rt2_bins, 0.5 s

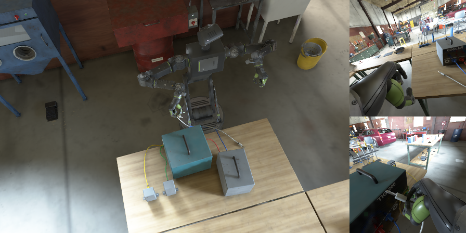R 460 -339 255, 61 19 -77, 29 -96 0, 0, tips 16 35 106, 19 53 109, 7 45 63, -10 43 56, -22 42 51. L 401 299 337, 34 -24 -91, -91 -32 -26, 15, tips 17 -26 107, 17 -68 108, 6 -43 75, -10 -40 67, -21 -39 59. Base. Camera 1495 -496 2040, -50 6 -86, 23 97 -6

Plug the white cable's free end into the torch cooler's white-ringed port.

0 142 186 128 128 128 146 254 128 128 128 128 128 128 128 128 128 128 128 128 128 128 128 128 128 128 128 128 128 215 128 128 128 128 128 128 128 128 128 128 128 128 128 128 128 135 106 109
